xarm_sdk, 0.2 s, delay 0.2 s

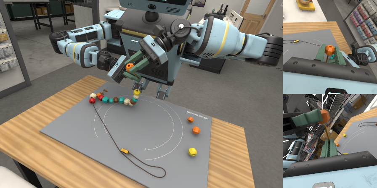R 457 92 181, 28 96 1, 74 -21 -64, 4. L 503 82 242, 56 -57 -60, -55 -80 25, 29. Base. Camera 961 307 475, -78 -29 -56, -42 90 11
right.set_servo_cartesian([456.6, 92.2, 180.6, -88.8, -50.1, -17.1])
right.set_gripper_position(27)
left.set_servo_cartesian([502.7, 81.9, 242.3, 157.6, -49.7, -17.2])
left.set_gripper_position(226)
base.move(0.0, 0.0, 0.0)

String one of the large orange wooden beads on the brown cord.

right.set_servo_cartesian([456.5, 92.2, 180.6, -88.8, -50.1, -17.2])
right.set_gripper_position(0)
left.set_servo_cartesian([498.6, 83.2, 235.2, 157.7, -49.7, -17.3])
left.set_gripper_position(7)
base.move(0.1, 0.0, 0.0)
